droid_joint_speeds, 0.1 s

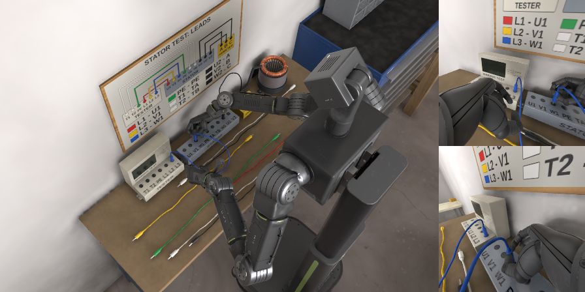R joints 37 2 -40 52 76 -48 -8, 546 92 922, -36 62 -70, 87 49 0, 2, tips 16 28 91, 17 48 92, 6 38 53, -8 36 47, -19 35 43. L joints -20 30 -15 124 -8 -44 95, 431 188 957, 46 -55 -69, -77 -64 0, 9, tips 15 -24 90, 15 -54 92, 5 -37 62, -8 -34 56, -18 -32 50. Torso joints 878. Base. Camera -180 704 2383, 37 -38 -85, -72 -70 1

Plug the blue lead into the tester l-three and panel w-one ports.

[0.00, 0.00, 0.00, 0.00, 0.00, 0.00, 0.00, 1.00, 0.000, 0.000, 0.000, 0.000, 0.000, 0.000, 0.000, 0.000, 0.000, 0.000, 0.000, 0.000, 0.000, 0.000, 0.000, 0.00, 0.00, 0.00, 0.00, 0.00, 0.00, 0.00, 0.89, 0.000, 0.000, 0.000, 0.000, 0.000, 0.000, 0.000, 0.000, 0.000, 0.000, 0.000, 0.000, 0.000, 0.000, 0.000, 0.000, 0.000, 0.000, 0.00]
